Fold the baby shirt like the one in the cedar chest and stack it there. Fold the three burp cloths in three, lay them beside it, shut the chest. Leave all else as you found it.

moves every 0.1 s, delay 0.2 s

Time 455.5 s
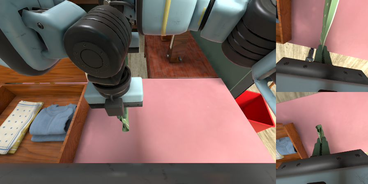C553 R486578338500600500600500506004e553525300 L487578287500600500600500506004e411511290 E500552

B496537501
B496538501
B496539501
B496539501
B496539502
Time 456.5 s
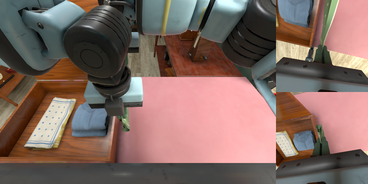C553 R486578338500600500600500506004e555525301 L487578287500600500600500506004e413511290 E500552

B496541501
B496541502
B496541502
B495541501
B495540501
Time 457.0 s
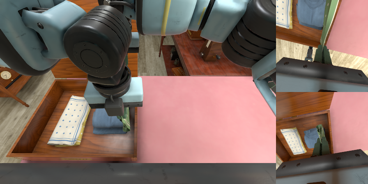C553 R486578338500600500600500506004e555525300 L487578287500600500600500506004e413511290 E500552

B496540501
B496540501
B496539501
B496538501
B496538501
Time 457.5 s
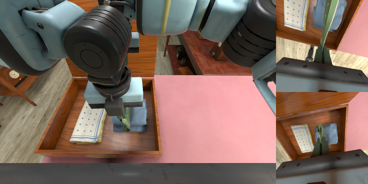C553 R486578338500600500600500506004e553525300 L487578287500600500600500506004e411511290 E500552

B496538501
B496537502
B496536502
B496534501
B496533501
